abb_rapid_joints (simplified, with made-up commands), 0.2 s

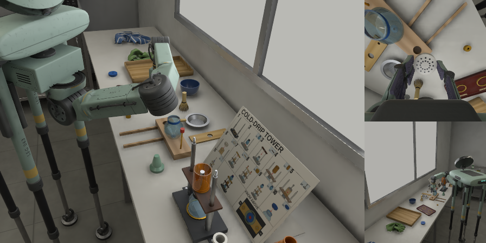R joints 4 109 -77 123 -67 90 32, 405 338 141, 0 1 -100, -100 1 0, 52. Torso joints 610. Base. Camera 903 -628 785, -31 76 -57, 92 40 4
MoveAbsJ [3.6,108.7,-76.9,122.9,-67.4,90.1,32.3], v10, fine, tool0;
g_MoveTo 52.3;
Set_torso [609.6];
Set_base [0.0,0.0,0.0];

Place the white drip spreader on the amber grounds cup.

MoveAbsJ [11.3,108.2,-74.1,122.5,-66.0,93.7,25.2], v300, fine, tool0;
g_MoveTo 46.6;
Set_base [-0.3,0.0,0.0];
